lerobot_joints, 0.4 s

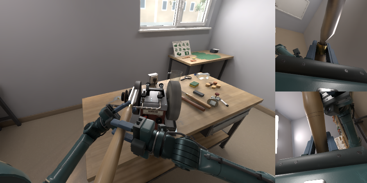R joints 52 24 -77 122 31 -18 122, 333 161 344, 15 99 -3, -11 -2 -99, 30. L joints 3 21 -3 101 143 -56 9, 456 153 333, 36 -75 55, 3 60 80, 26. Torso joints 489. Base. Head 16 32. Camera 116 25 638, 81 24 -54, 28 -96 0
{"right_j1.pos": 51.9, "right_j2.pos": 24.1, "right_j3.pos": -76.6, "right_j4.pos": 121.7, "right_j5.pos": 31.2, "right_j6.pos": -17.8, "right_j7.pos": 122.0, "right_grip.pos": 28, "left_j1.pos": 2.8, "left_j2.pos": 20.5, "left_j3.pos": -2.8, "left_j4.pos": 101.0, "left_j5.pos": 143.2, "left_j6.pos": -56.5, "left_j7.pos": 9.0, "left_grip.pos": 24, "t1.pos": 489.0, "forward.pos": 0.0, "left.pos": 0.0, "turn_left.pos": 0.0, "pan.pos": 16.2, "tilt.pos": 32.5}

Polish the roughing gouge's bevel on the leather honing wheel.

{"right_j1.pos": 51.6, "right_j2.pos": 24.1, "right_j3.pos": -76.6, "right_j4.pos": 121.6, "right_j5.pos": 30.5, "right_j6.pos": -17.3, "right_j7.pos": 121.3, "right_grip.pos": 42, "left_j1.pos": 2.7, "left_j2.pos": 20.6, "left_j3.pos": -2.9, "left_j4.pos": 101.1, "left_j5.pos": 143.3, "left_j6.pos": -56.4, "left_j7.pos": 9.4, "left_grip.pos": 0, "t1.pos": 489.2, "forward.pos": 0.0, "left.pos": 0.0, "turn_left.pos": 0.0, "pan.pos": 16.2, "tilt.pos": 32.5}
